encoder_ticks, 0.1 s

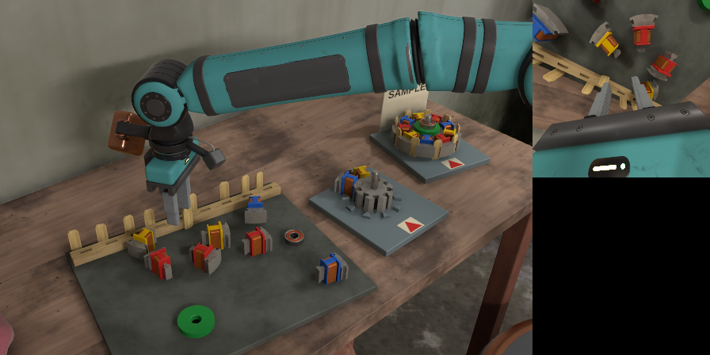R joints 27 23 82 0 75 5, 788 -371 84, 0 0 -100, 53 85 0, 37. Camera 855 439 710, -22 -79 -57, -96 27 0
2355,2307,2984,2045,2900,2109,37

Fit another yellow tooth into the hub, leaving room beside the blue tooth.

2332,2353,2917,2046,2918,2200,37
